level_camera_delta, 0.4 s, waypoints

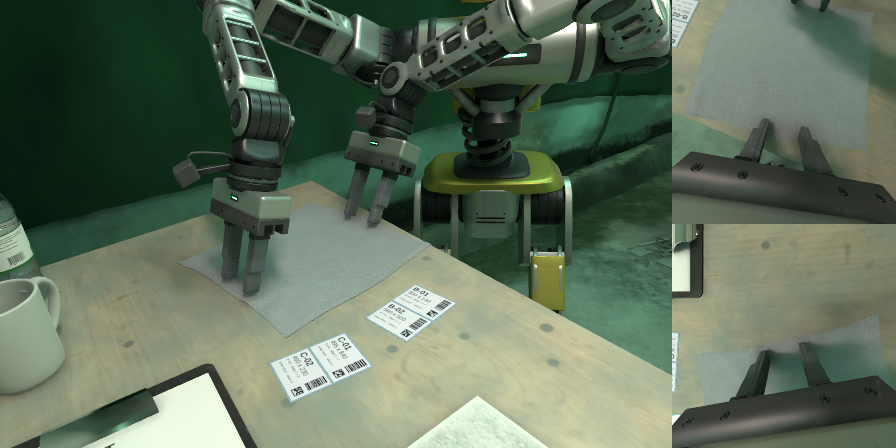R -160 339 546, -25 94 -23, -69 -1 73, 41. L 10 339 706, -39 85 -37, -69 0 73, 41. Camera 1255, -4 45 89, 100 10 0

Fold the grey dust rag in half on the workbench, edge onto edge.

R499500500500499499497 L500501500502500499488
